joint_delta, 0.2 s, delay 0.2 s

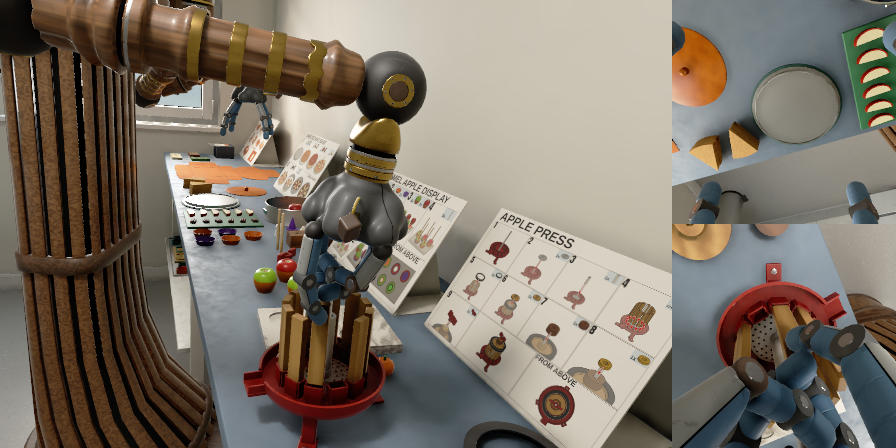R joints 86 87 -97 92 88 -92 -119, 527 -673 203, -15 2 -99, -57 81 10, 0, tips 0 34 119, 18 -2 180, 0 17 180, 18 0 147. L joints -49 -67 103 139 83 -115 138, 216 600 287, 0 0 -100, 71 -71 0, 195, tips 0 110 179, 110 0 179, 0 -110 179, -110 0 179. Torso joints 447. Base. Camera 495 -1229 479, 5 96 -28, 100 -2 9

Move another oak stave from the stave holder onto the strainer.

R499492495498493504500500t500500501i491508495m507490495r500500499 B500500500
